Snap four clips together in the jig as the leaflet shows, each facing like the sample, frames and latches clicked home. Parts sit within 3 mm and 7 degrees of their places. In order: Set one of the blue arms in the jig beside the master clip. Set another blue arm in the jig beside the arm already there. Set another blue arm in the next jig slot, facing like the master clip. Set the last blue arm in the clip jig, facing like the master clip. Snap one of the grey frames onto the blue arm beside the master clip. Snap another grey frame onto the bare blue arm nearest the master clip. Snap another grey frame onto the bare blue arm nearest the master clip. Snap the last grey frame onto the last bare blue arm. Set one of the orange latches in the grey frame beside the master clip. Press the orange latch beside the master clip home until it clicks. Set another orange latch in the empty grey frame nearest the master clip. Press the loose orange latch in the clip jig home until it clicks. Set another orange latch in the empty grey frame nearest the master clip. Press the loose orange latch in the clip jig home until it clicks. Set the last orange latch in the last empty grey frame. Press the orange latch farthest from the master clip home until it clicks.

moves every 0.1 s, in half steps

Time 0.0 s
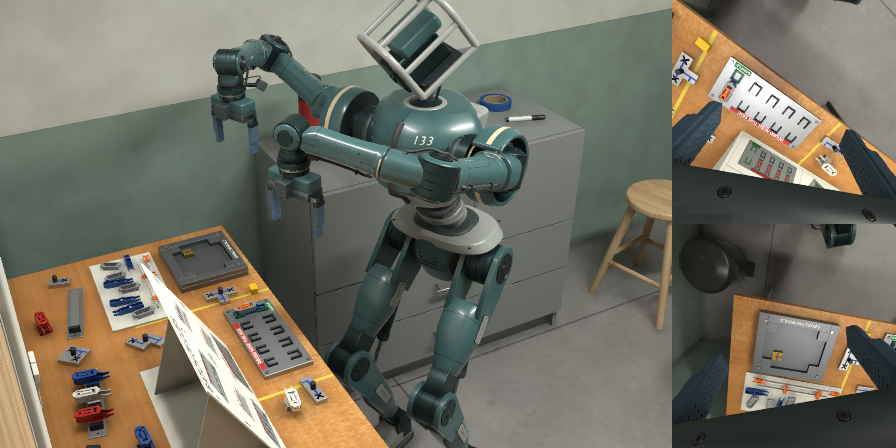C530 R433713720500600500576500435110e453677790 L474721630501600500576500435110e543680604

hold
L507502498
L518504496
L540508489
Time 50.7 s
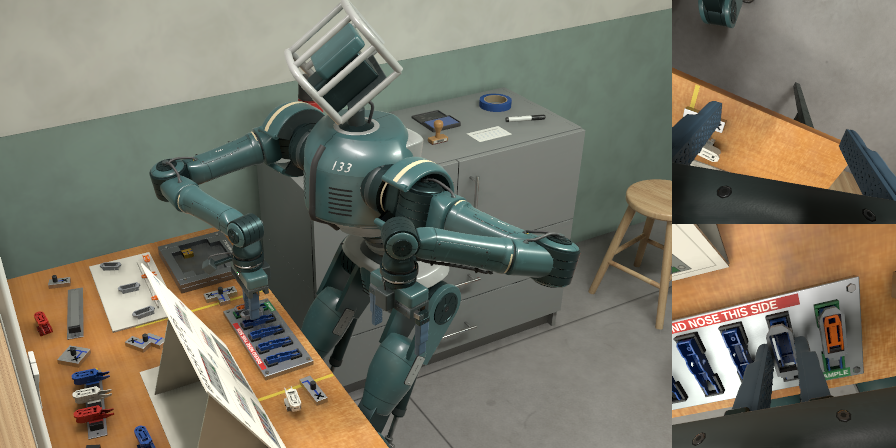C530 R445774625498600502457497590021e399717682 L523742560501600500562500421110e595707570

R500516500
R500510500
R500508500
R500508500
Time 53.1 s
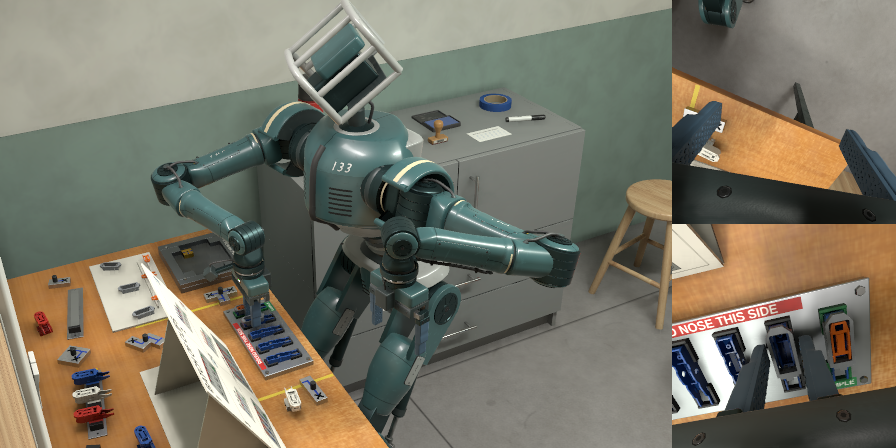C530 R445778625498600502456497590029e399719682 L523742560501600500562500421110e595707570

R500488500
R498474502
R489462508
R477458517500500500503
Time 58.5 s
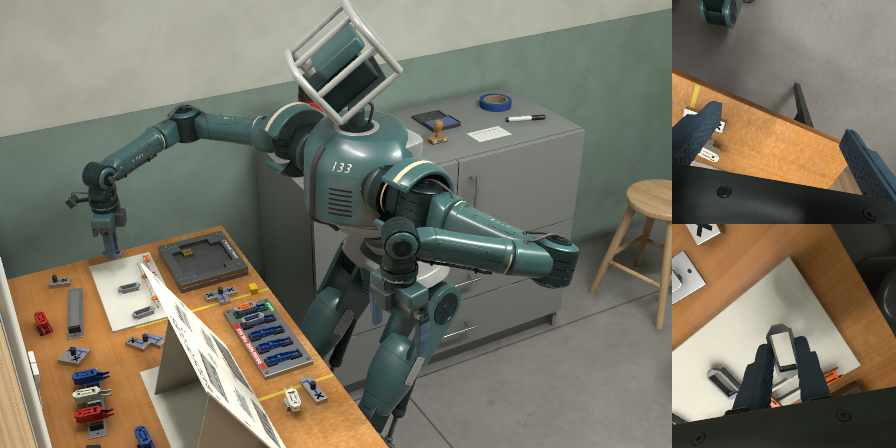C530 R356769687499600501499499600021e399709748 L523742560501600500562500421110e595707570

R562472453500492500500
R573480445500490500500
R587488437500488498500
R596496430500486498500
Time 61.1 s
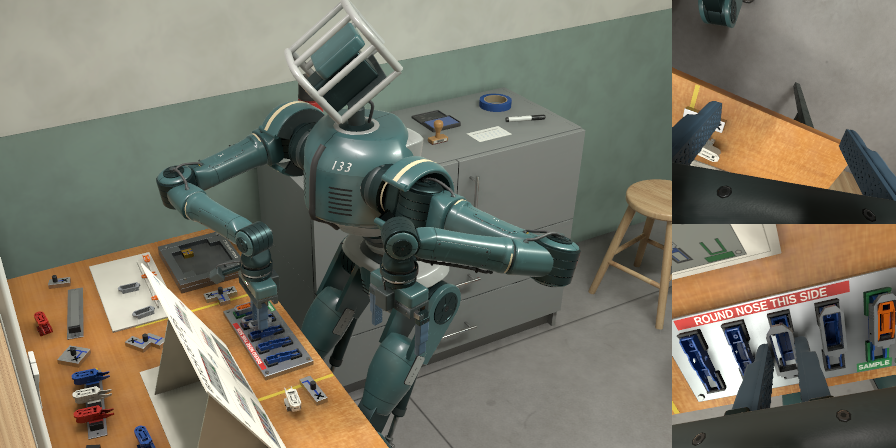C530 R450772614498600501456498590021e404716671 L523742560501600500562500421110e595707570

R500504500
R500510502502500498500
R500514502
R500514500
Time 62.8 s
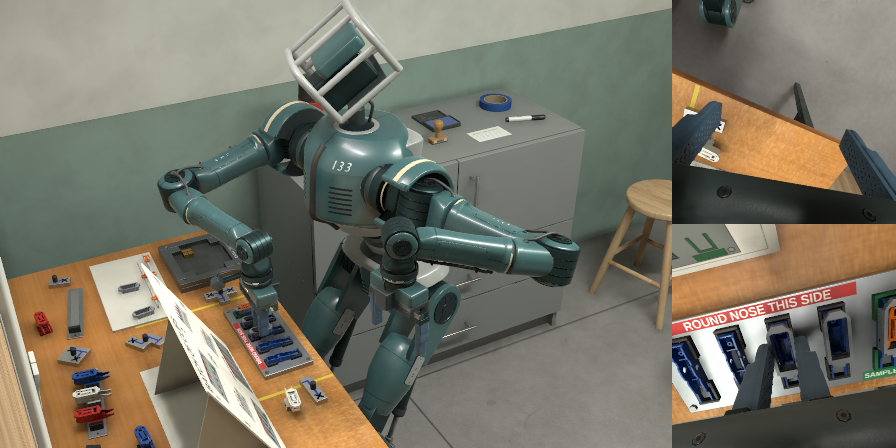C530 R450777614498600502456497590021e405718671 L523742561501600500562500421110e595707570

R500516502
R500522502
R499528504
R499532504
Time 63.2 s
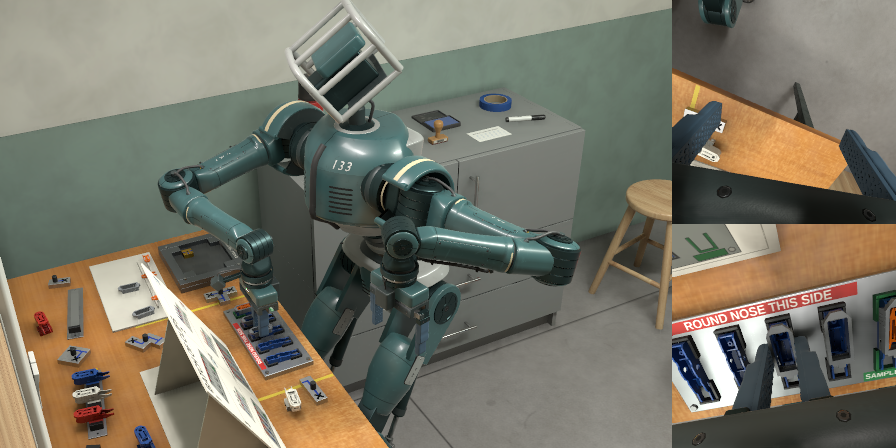C530 R450777614498600501456498590021e405718672 L523742561501600500562500421110e595707570

hold
R499532504
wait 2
R499518504
R502506502502500500510
R502504502502500500508
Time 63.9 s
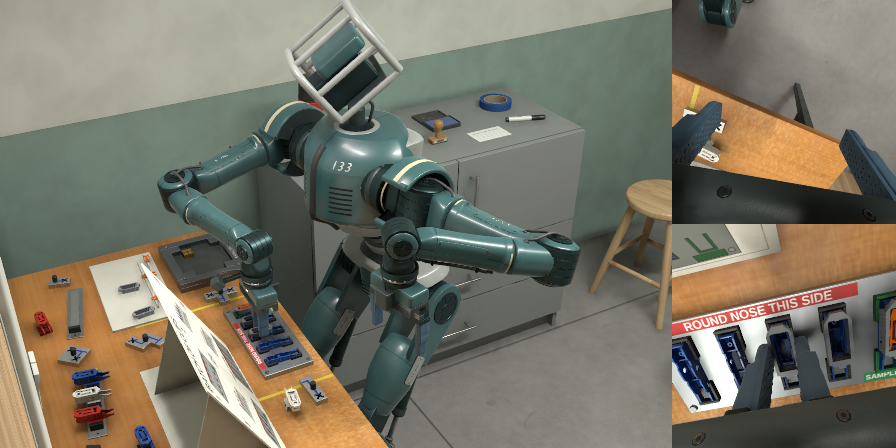C530 R450777614498600501456498590023e405719672 L523742560501600500562500421110e595707570

R502502500
hold
R500496500
R500488500
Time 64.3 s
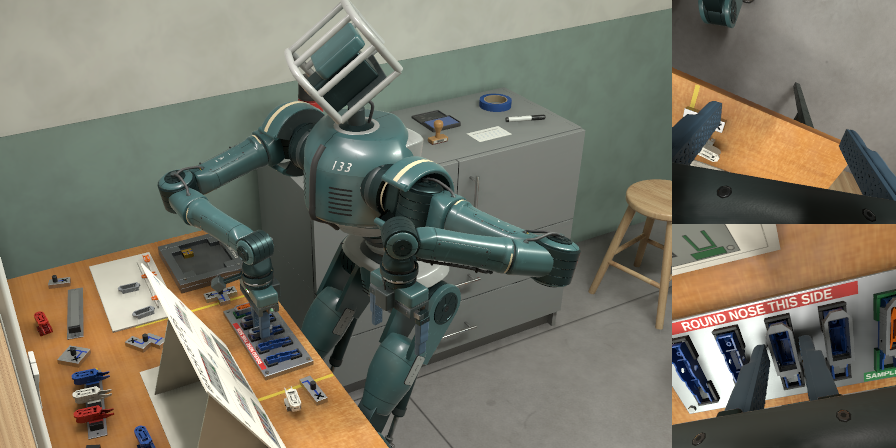C530 R451777614498600502456497590029e405719671 L523742560501600500562500421110e595707570

R498476502
R489464506
R475458514500500500503
R458464526
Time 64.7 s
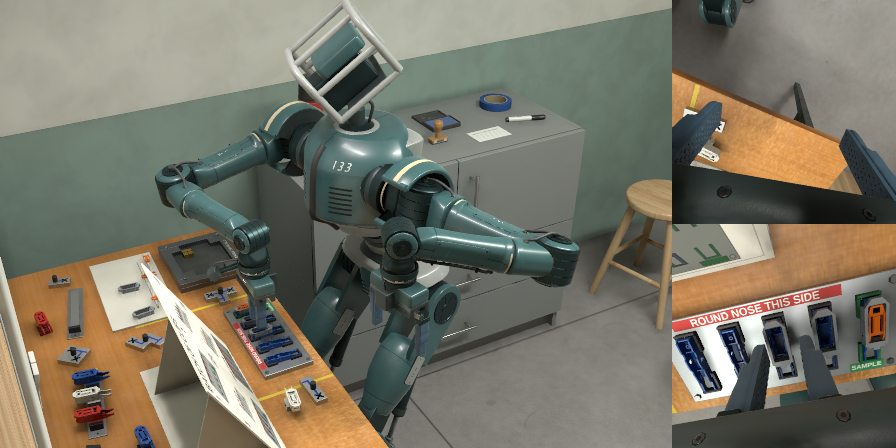C530 R448770616498600502456498590032e403715674 L523742560501600500562500421110e595707570

R440472535500502500500
R422480548
R406488556500504500500
R397494561
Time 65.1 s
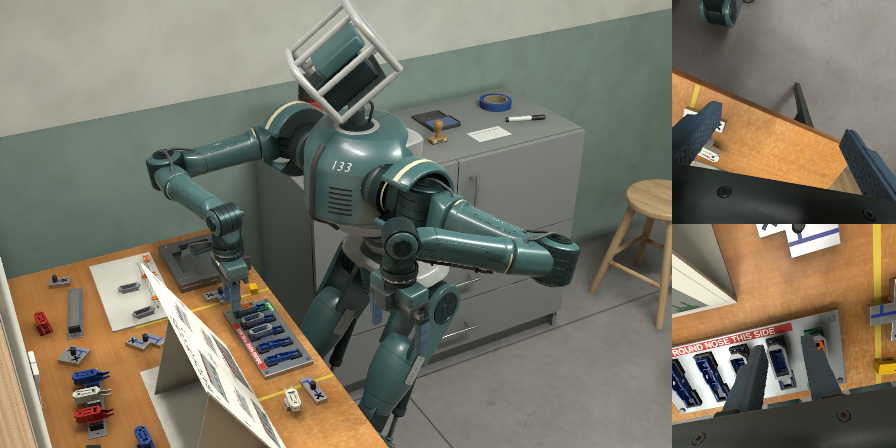C530 R432766625498600501458498591032e395712689 L523742560501600500562500421110e595707570

R395498565500504500500
R393500564500504500500
R393502564500504500500
R393502564e496486590
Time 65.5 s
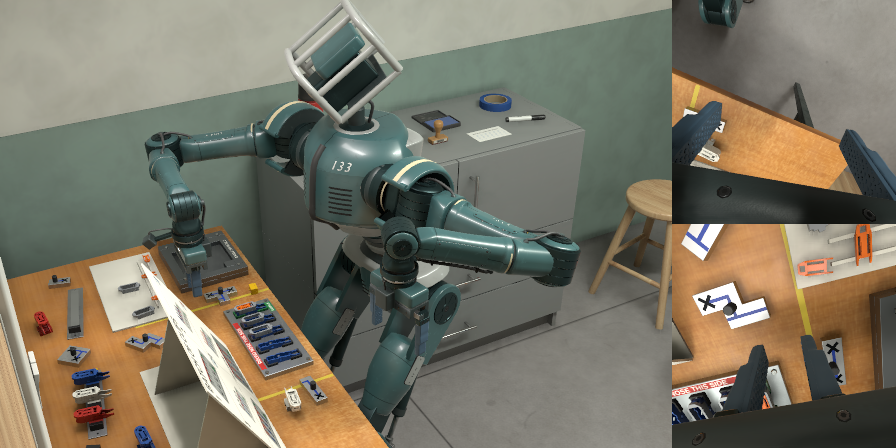C530 R409765640499600501461499592032e391711712 L523742560501600500562500421110e595707570

R393500564500504500500
R391500564
R393502564500504500500
R397508561
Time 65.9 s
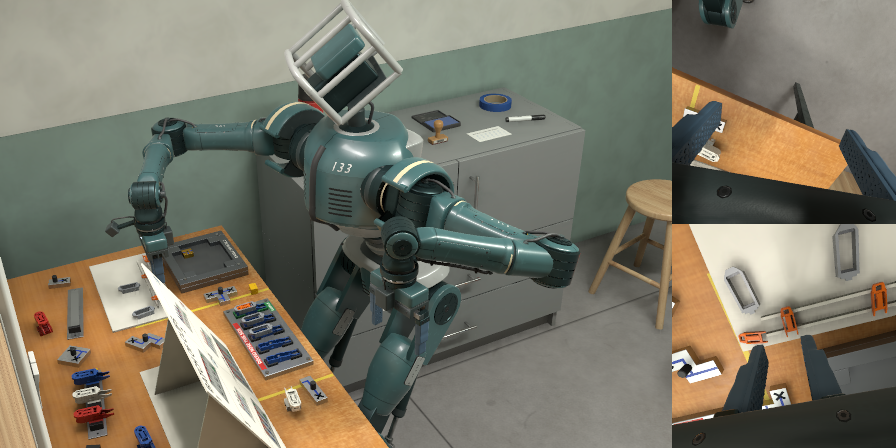C530 R386765655500600501463499593032e392709729 L523742561501600500562500421110e595707570

R407514554500502500500
R424522545
R442528535
R466530521502502502500
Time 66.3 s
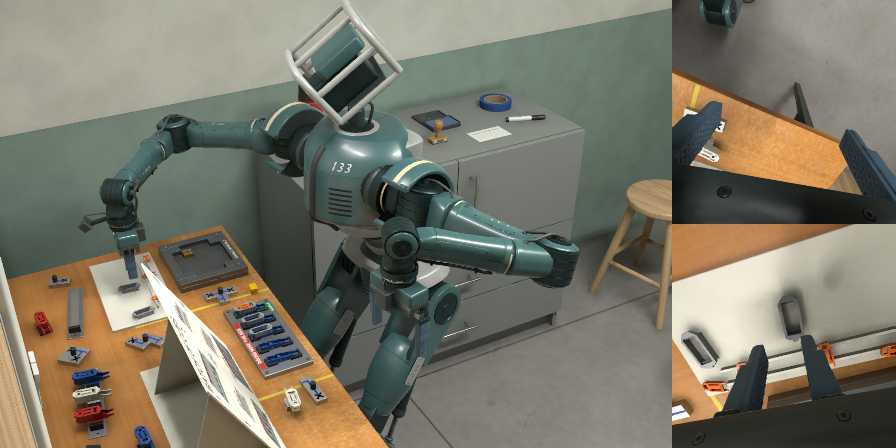C530 R369770665501600501464500593032e394711736 L523742560501600500562500421110e595707570

R487526508
R496516501
hold
hold
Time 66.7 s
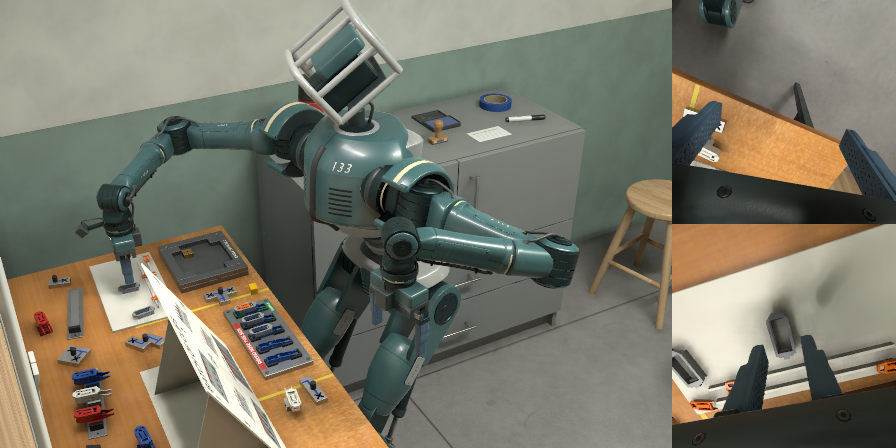C530 R367773666500600501465499594032e394712736 L523742560501600500562500421110e595707570

hold
R502506498
R500512498
R500520498
R498526498
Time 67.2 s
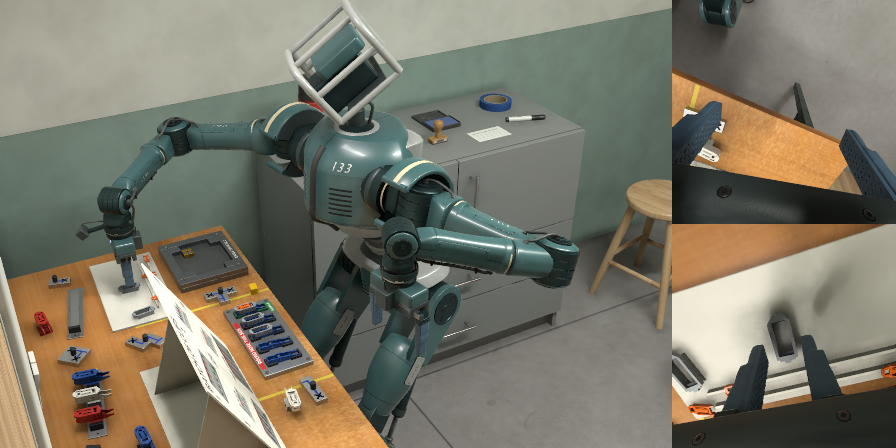C530 R367775666500600501465499593032e394713735 L523742560501600500562500421110e595707570

R498524500
R498520500
R500514500
R500510500
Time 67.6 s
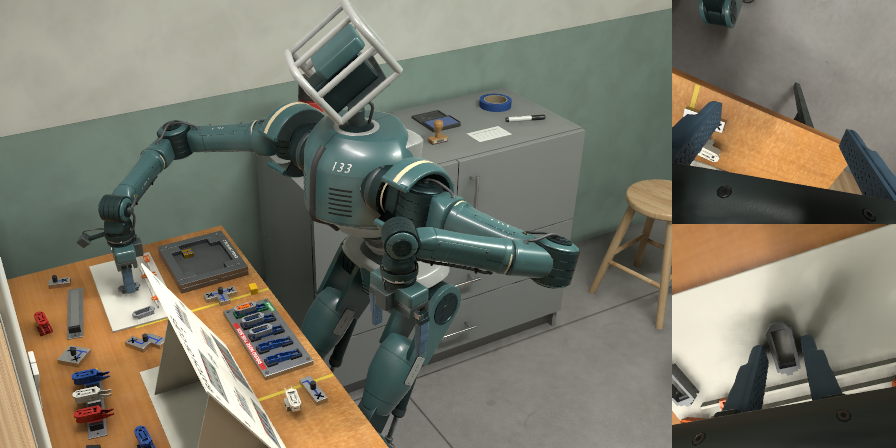C530 R367780666500600501465499593032e394714735 L523742560501600500562500421110e595707570

hold
R500502500
R500500500500498500487
hold
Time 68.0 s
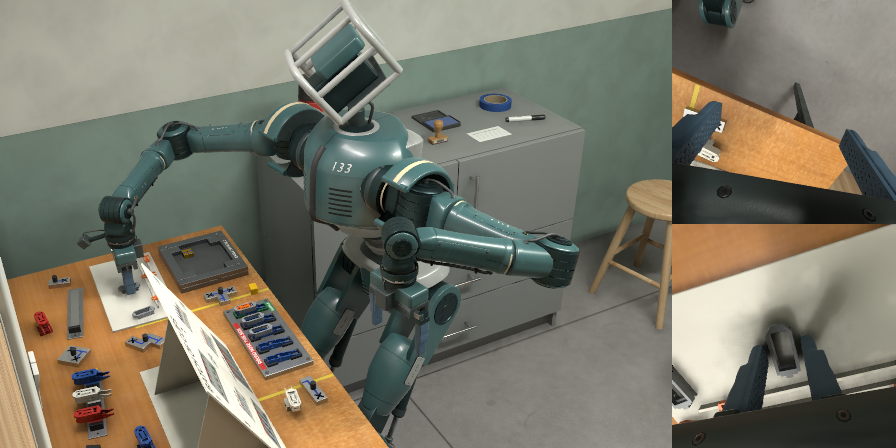C530 R367781666500600501464499593028e394715734 L523742560501600500562500421110e595707570

hold
R500500500
hold
R500500500498500500496
hold
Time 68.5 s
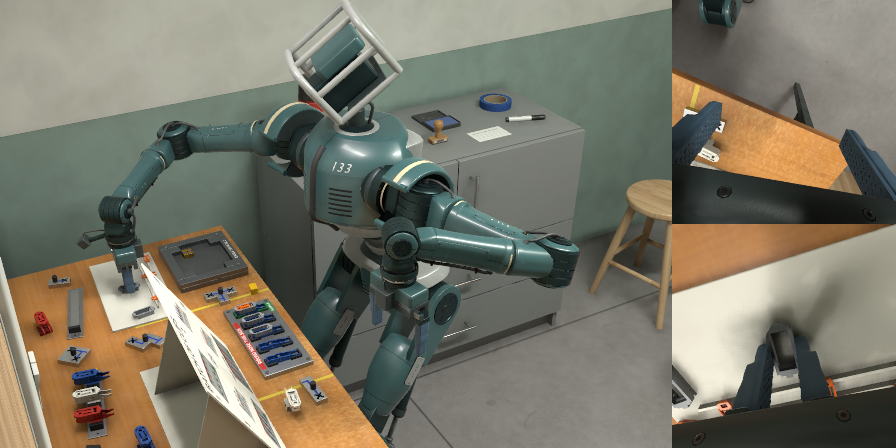C530 R367781666500600501464499593021e394715735 L523742560501600500562500421110e595707570

hold
R500488500500500500492
R502474500
R507460495
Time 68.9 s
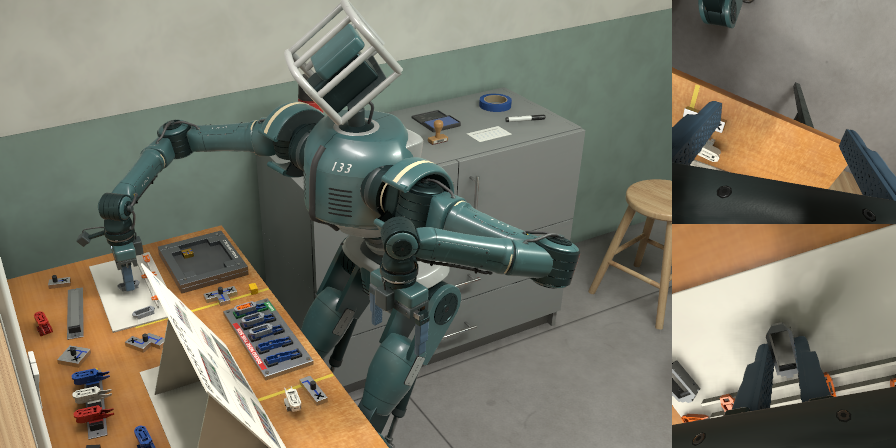C530 R367778666500600500464500593021e394714735 L523742560501600500562500421110e595707570

R516452490e497476495
R529454480
R545460469
R561470459502498500500
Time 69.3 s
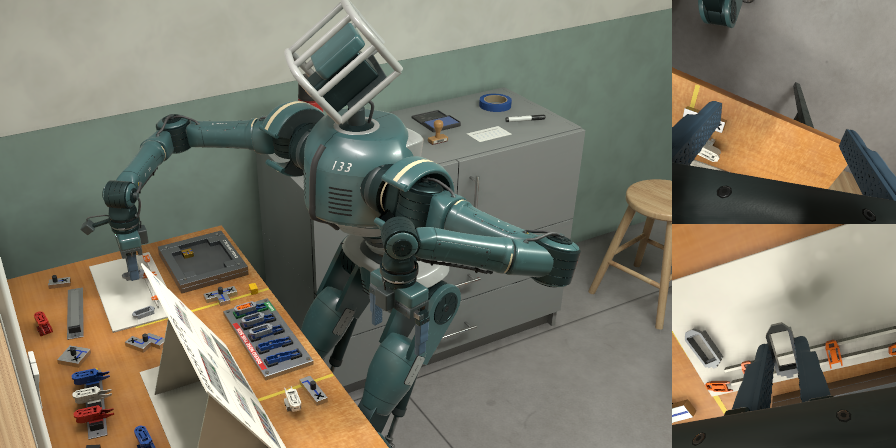C530 R374769662500600500464500593021e393710734 L523742560501600500562500421110e595707570

R575478449
R590486439500498500500
R600494433500498498500
R604498431500496498500
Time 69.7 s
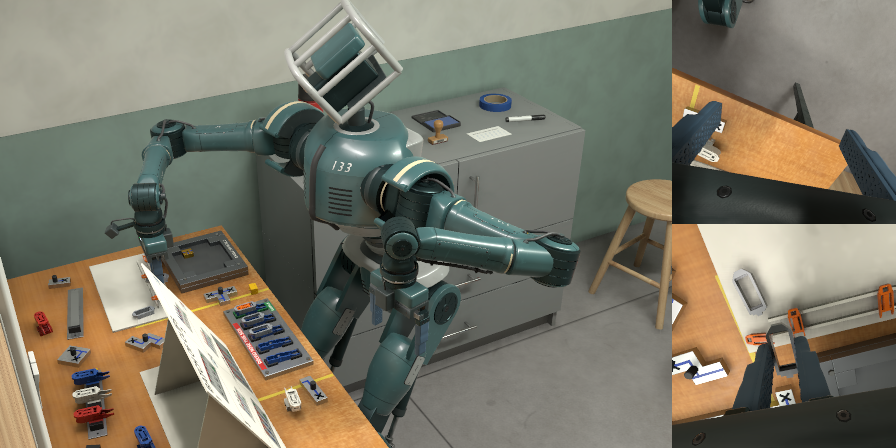C530 R392765649499600501462499593021e391710723 L523742561501600500562500421110e595707570

R606500430
R604500427500498500500e503502405
R604500427500498500500e510500398
R604500429500496500500e516498399
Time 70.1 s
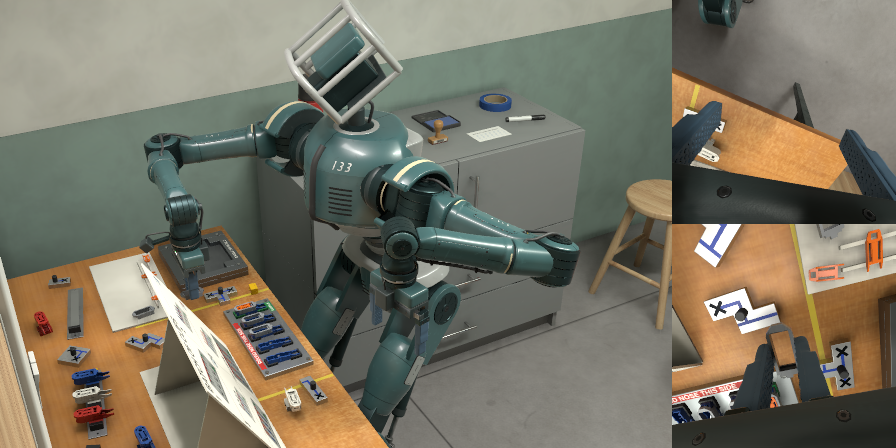C530 R414765633499600502460498592021e392711703 L523742560501600500562500421110e595707570

R604500429e524502398
R602500429500498500500
R604500429500498500500
R602506431500498500500
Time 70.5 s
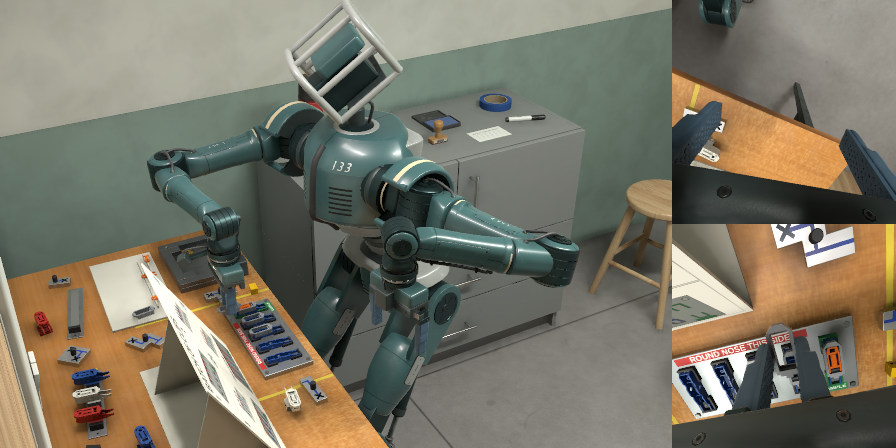C530 R437765617498600502459497591021e399711680 L523742560501600500562500421110e595707570

R595510434
R577518447498498498500
R559524461
R534524475
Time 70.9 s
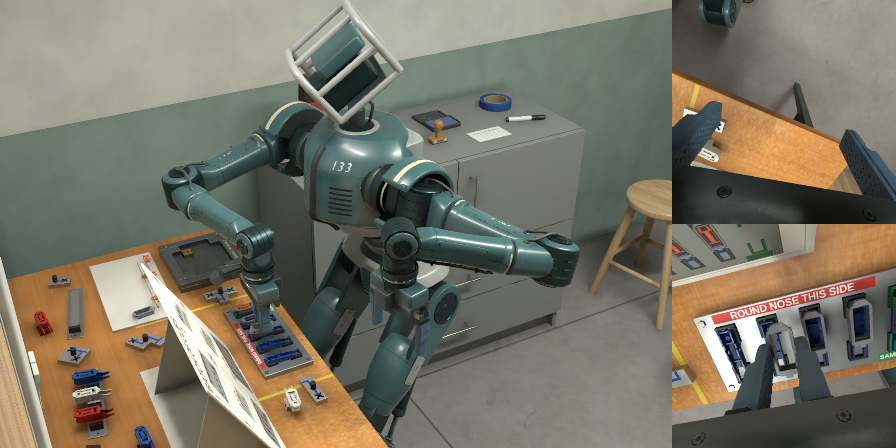C530 R454769605499600502458498590021e410714664 L523742560501600500562500421110e595707570

R516522488
R505514497
R500506500
hold
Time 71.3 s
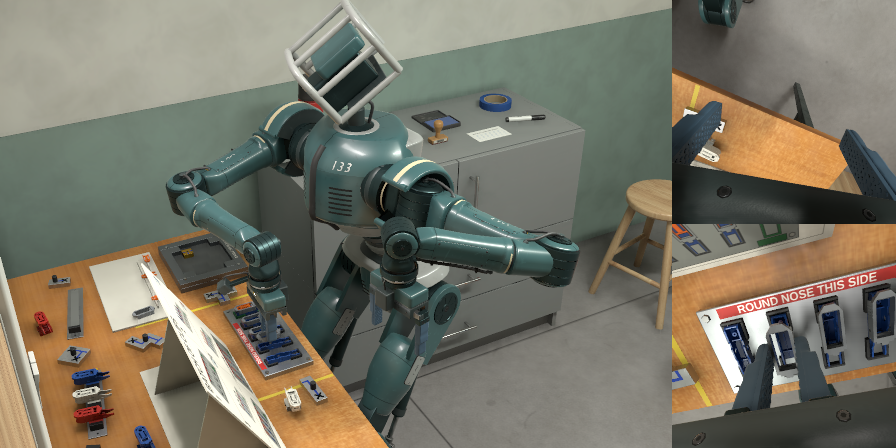C530 R456772603499600502458498591021e411715662 L523742560501600500562500421110e595707570

hold
R500500500
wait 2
R500504500
R502510502502498500500
R502514502
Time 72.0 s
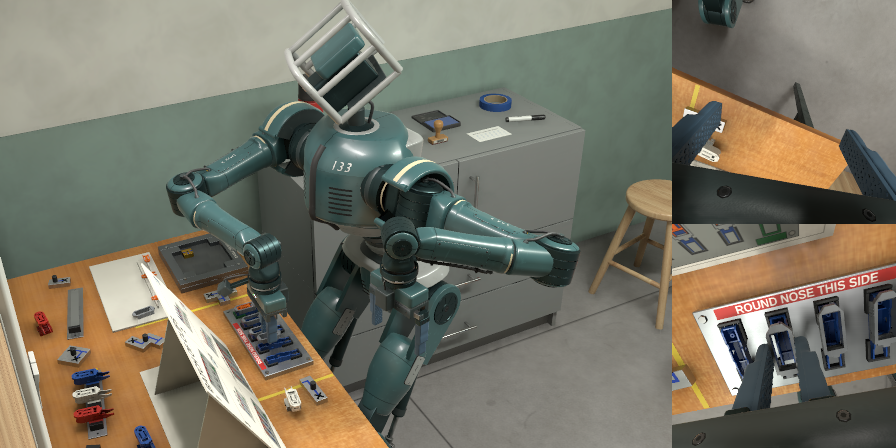C530 R456774603499600502457497590021e412716662 L523742560501600500562500421110e595707570

R500514500
R500512500
R500510500
R500510500
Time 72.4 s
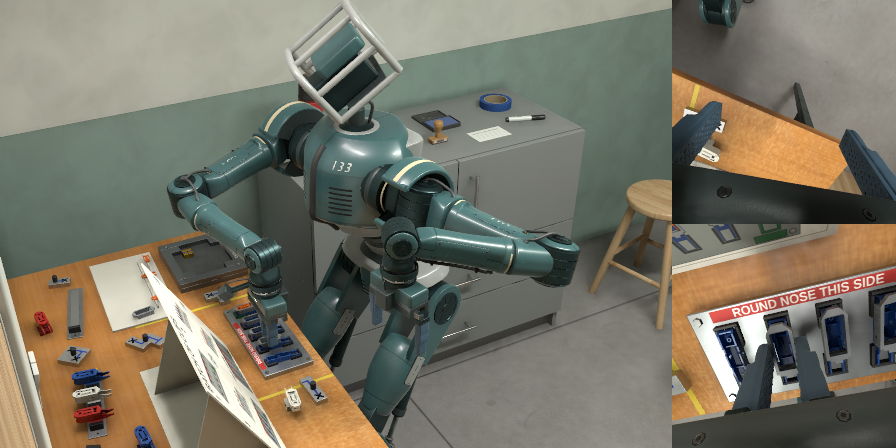C530 R456776603499600502457497590021e412717662 L523742560501600500562500421110e595707570

R500508500
hold
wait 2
R500506500500500500490
R500512502
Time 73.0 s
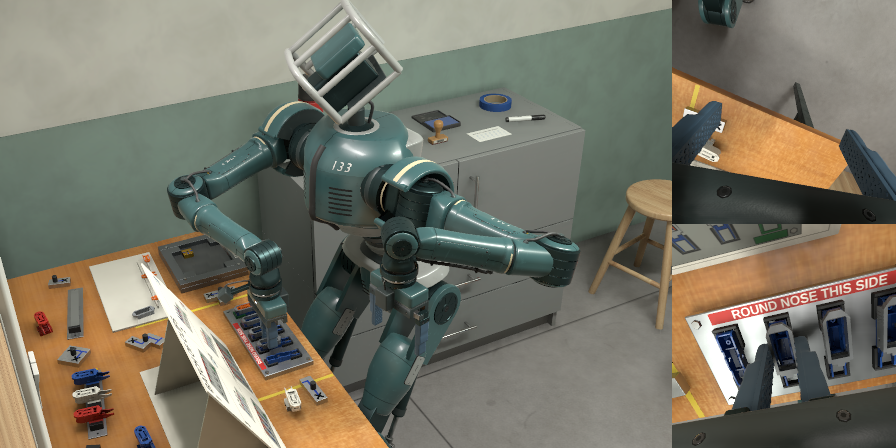C530 R456777603499600502457497590021e412718662 L523742560501600500562500421110e595707570

R500516502
R499522504
R499528504
R499532504
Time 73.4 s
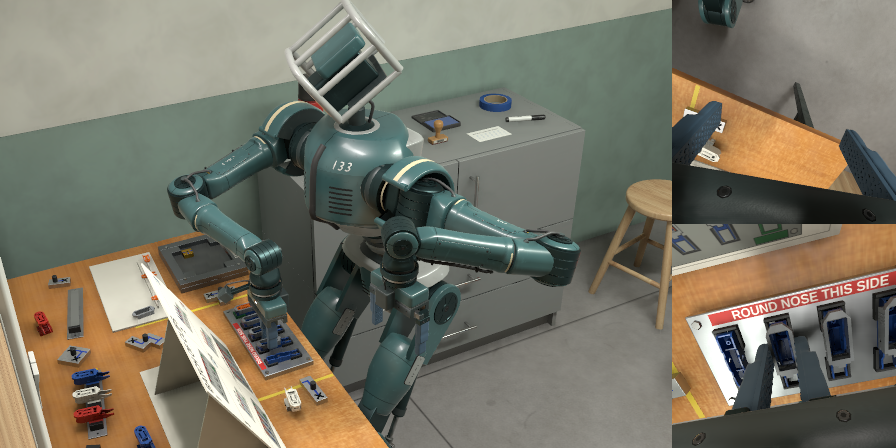C530 R456777603498600501457498590021e412718663 L523742561501600500562500421110e595707570

hold
hold
R500518502
R502508502502500500510
R502506502502500500508
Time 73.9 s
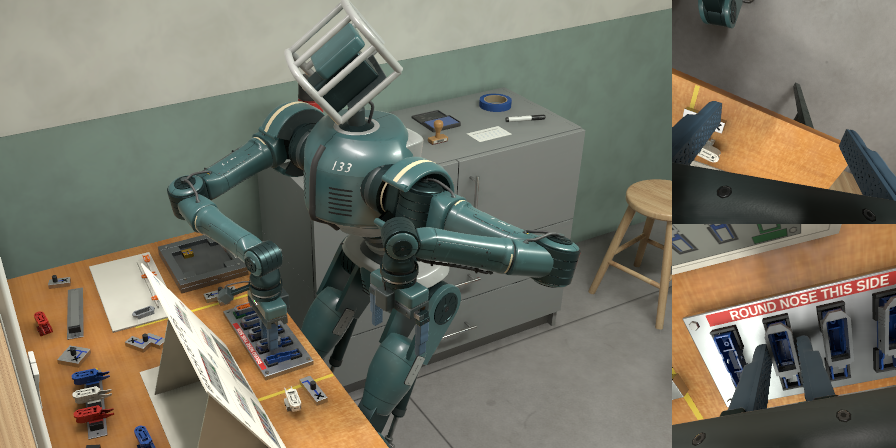C530 R456778604498600502457498590030e412718662 L523742560501600500562500421110e595707570

hold
hold
R500496498
R500486498
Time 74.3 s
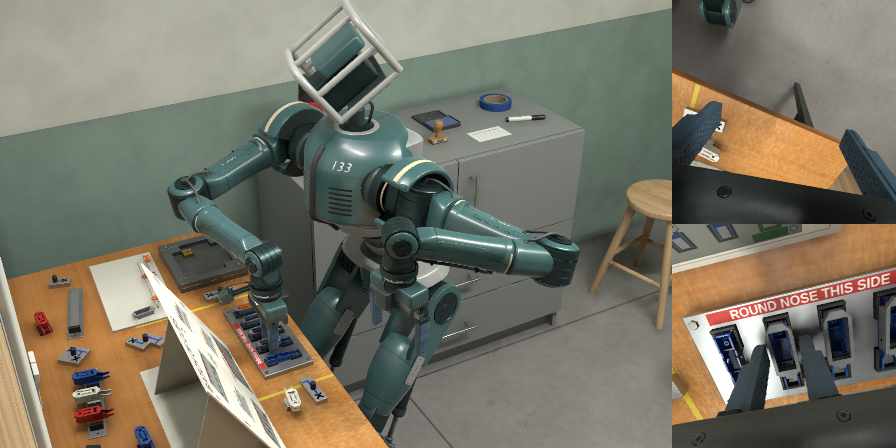C530 R456778603498600502457497590029e412718662 L523742560501600500562500421110e595707570

R498472500
R495454505
R491442509500500500503
R479452519
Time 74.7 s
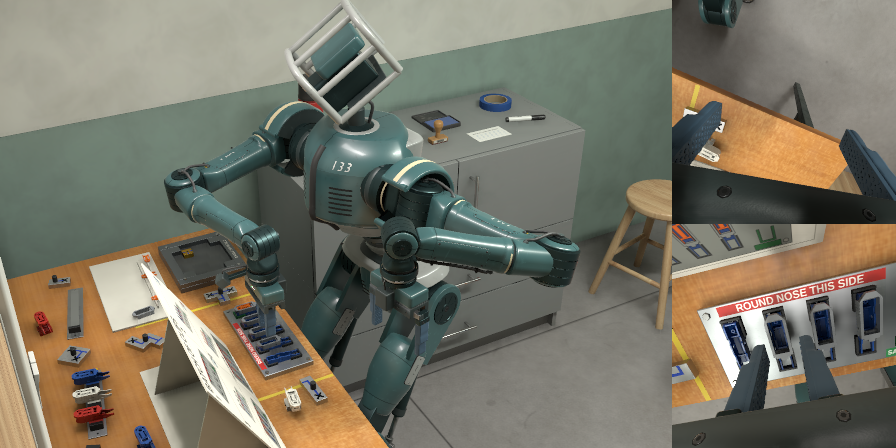C530 R455767605498600502457498590032e411713663 L523742560501600500562500421110e595707570

R465472531500498500500
R441490543
R419498552500496500500
R404502556500494498500
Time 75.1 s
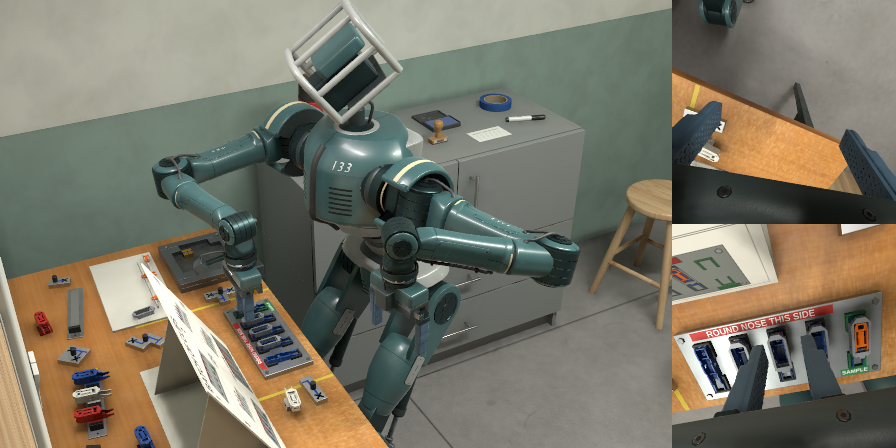C530 R441765615499600502454498589032e402711674 L523742560501600500562500421110e595707570

R394502556500494498500
R388502555500496500500
R387500551500496500500
R385500549500494500500
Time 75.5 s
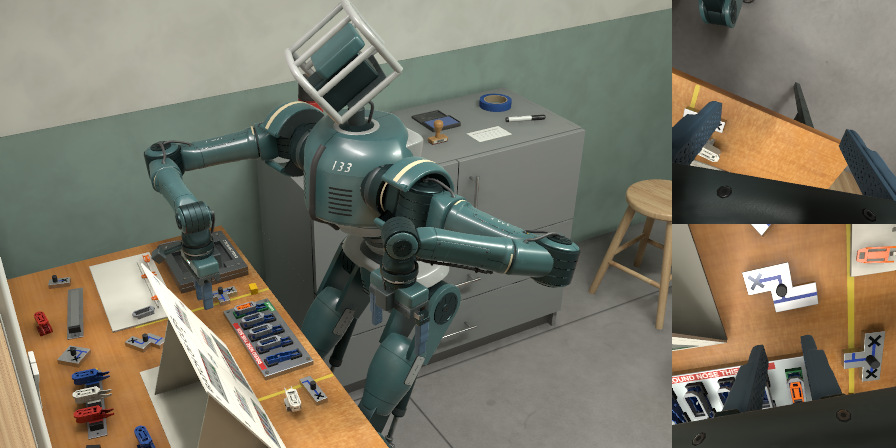C530 R416765627500600501451499587032e393711695 L523742560501600500562500421110e595707570

R383500547500494500500
R382502544500496500500
R386502541500496502500
R402502533500496502500
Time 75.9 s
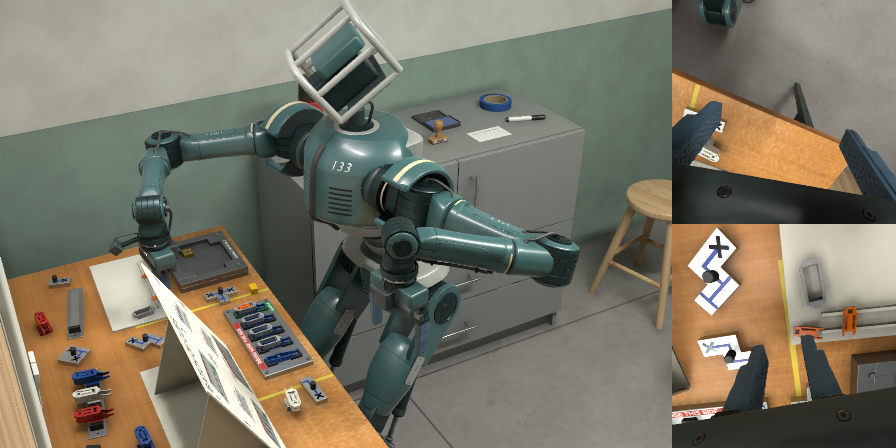C530 R392765637500600501448499586032e391711710 L523742560501600500562500421110e595707570

R419504524500496500500
R443520515
R466538509
R483538503
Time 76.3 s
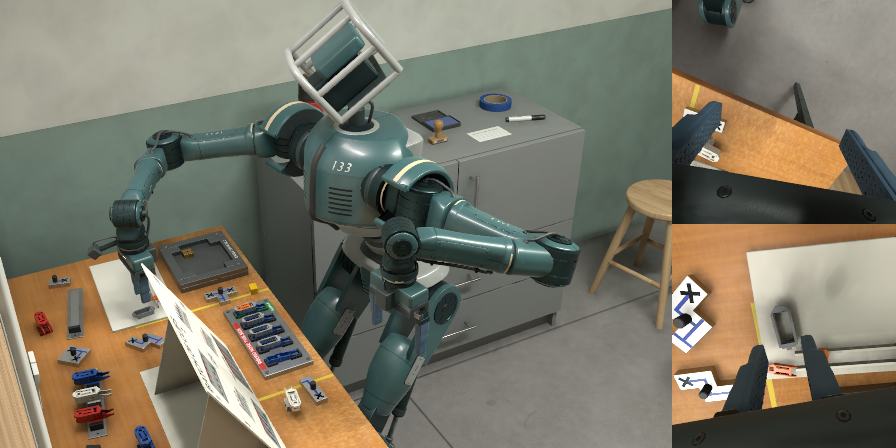C530 R381771640501600501447499585032e391712714 L523742560501600500562500421110e595707570

R494528501
R500516500
hold
R500502498
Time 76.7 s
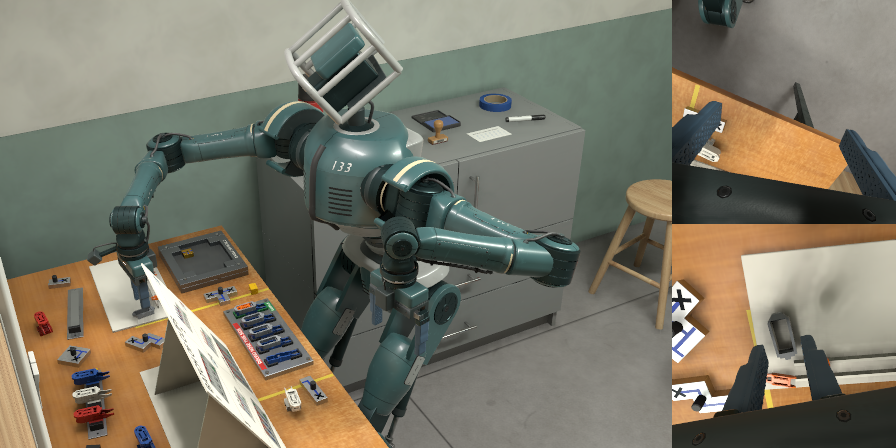C530 R381773640500600501447499585032e391714714 L523742560501600500562500421110e595707570

hold
hold
hold
R500508500
R500518500
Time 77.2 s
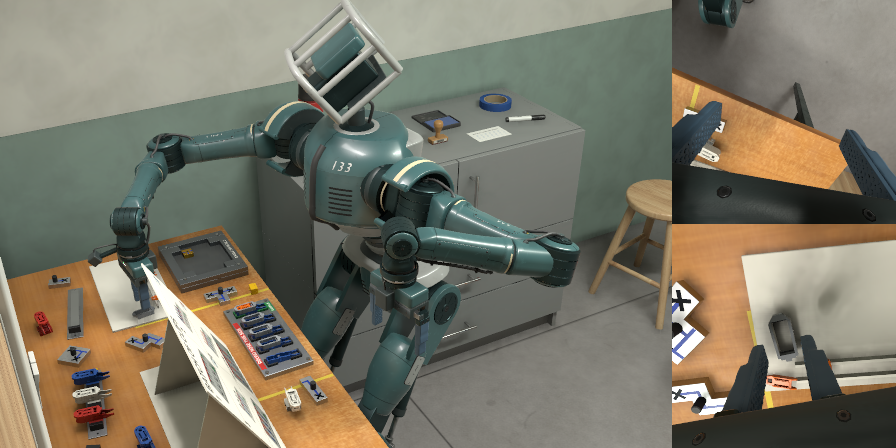C530 R381775640500600501447499585032e391714714 L523742560501600500562500421110e595707570

R500526500
R498530500498500500500
R498524500
R500516502
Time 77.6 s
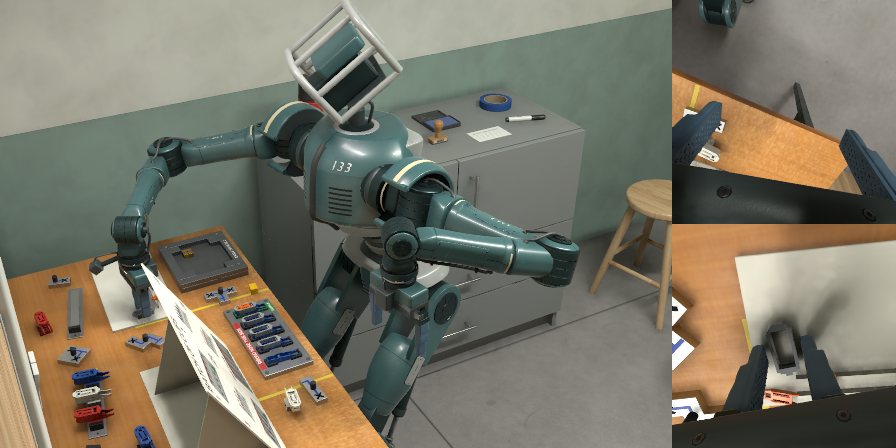C530 R380780640501600500447500585032e392717714 L523742560501600500562500421110e595707570

R500508500
R500504500
hold
R500500500500500500487
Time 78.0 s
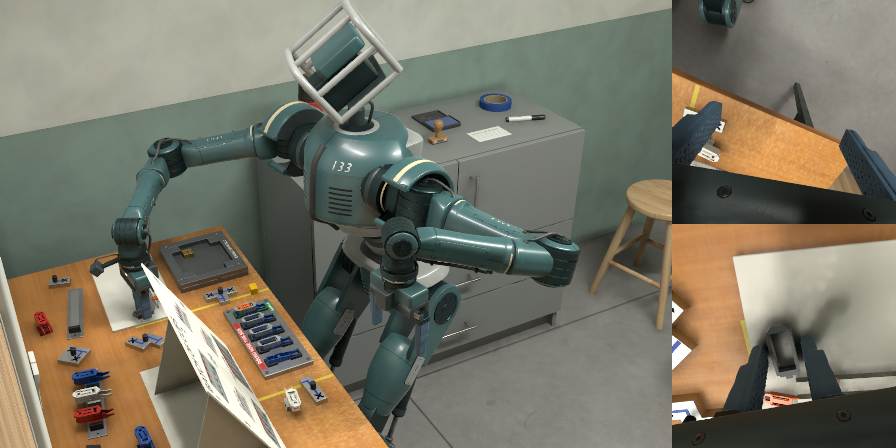C530 R381781640500600500447500585031e392717714 L523742560501600500562500421110e595707570

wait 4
R500500500500500500496
hold
hold
R500488500500500500492
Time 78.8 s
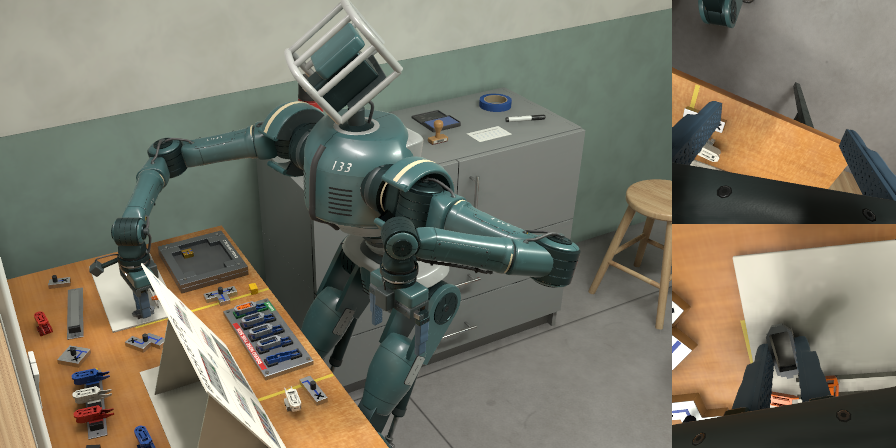C530 R381781640501600500447500585021e392717713 L523742560501600500562500421110e595707570

R502474500
R504450501
R508434499e496468499
R519438497e496464497
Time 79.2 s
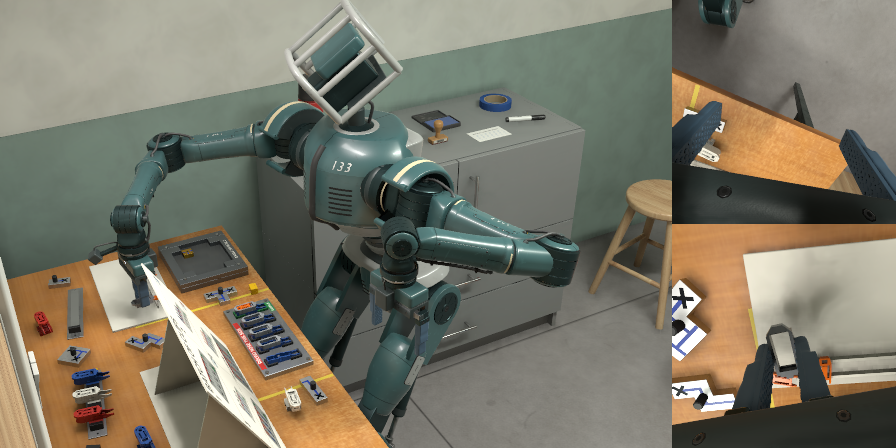C530 R381771640500600500447500585021e391713714 L523742560501600500562500421110e595707570

R535456495500502500500e498480498
R554476492e499490492
R573492485500502500500e500500486
R595500474502504498500e502502464
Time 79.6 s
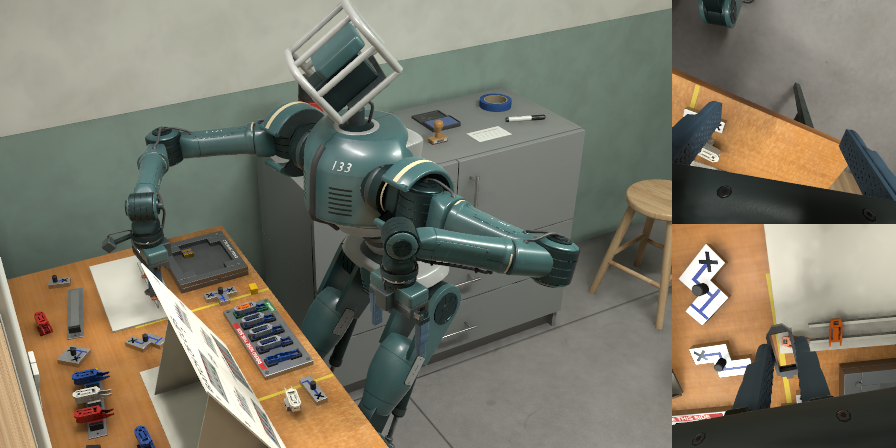C530 R392765638500600500448500586021e391710713 L523742561501600500562500421110e595707570

R609500464502504498500e504506446
R616500457500504500500e509508433
R614500455500506500500e511502427
R611502449e519504414
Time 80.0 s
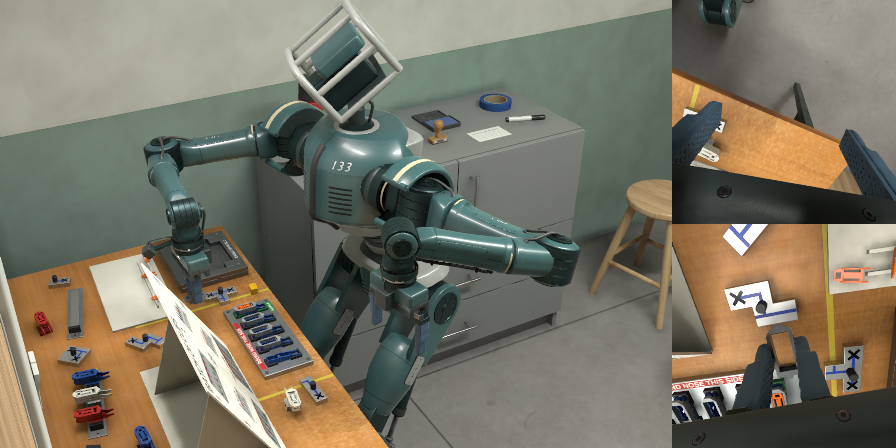C530 R416765629499600501451499587021e392711699 L523742561501600500562500421110e595707570

R610500442500504498500
R605500435500506498500
R600500431
R599500424500504500500
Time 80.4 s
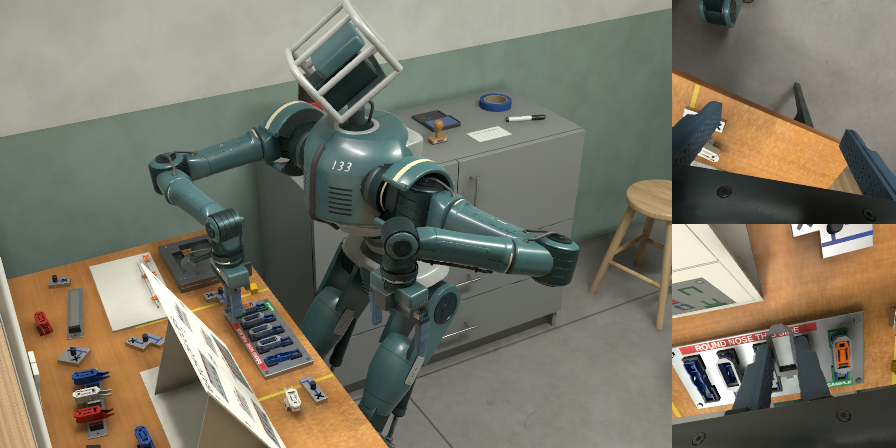C530 R439765614500600502454499589021e400712678 L523742560501600500562500421110e595707570

R593500421500504500500
R581500424498504500500
R566502427498504500500
R545516444
